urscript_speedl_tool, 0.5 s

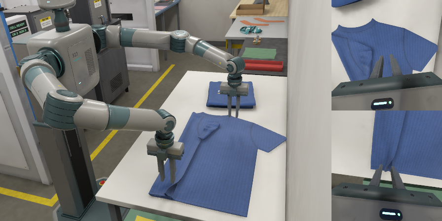R -50 792 885, -1 100 0, 94 1 -33, 31. L 283 769 1300, 0 100 0, 94 0 -33, 24. Base. Camera 1687, -4 49 87, 100 7 0

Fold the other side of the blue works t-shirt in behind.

speedl(in_tool([0.061, 0.135, -0.013, 0.01, 0.00, 0.00]), a=5) # right
rq_move(188) # right
speedl(in_tool([0.001, 0.000, 0.000, 0.00, 0.00, 0.00]), a=5) # left
rq_move(208) # left
set_base([0.000, 0.000, 0.000])
